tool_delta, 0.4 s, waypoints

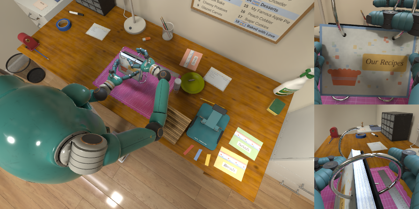R -147 742 580, -75 8 66, 66 -2 75, 63, tips 0 -39 145, 12 40 146, -12 43 147. L -196 794 535, 52 16 84, 85 -3 -52, 126, tips 0 75 146, 12 -74 147, -12 -74 147. Base. Camera 948, -1 94 35, 100 1 0

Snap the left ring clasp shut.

R501500500500500500536t500480501i500519500m500515500 L500500500t500500500i500500500m500501500 B500500500
